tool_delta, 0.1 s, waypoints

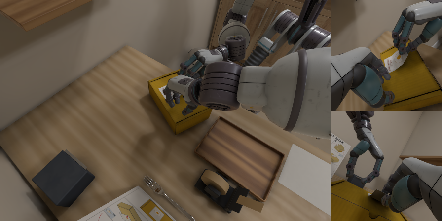R 75 489 463, -69 61 -39, -56 -79 -25, 0, tips 22 48 152, 29 64 155, 6 66 154. L 49 486 339, -5 100 0, 61 3 -79, 31, tips 21 -32 153, 30 -83 154, 6 -84 155. Base. Camera 1381, 0 84 55, 100 0 0

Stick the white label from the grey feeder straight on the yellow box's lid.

R500494502500500500500t501507498i500494498m500497499 L500501500500500499499t500500500i500500501m500501500 B500500500
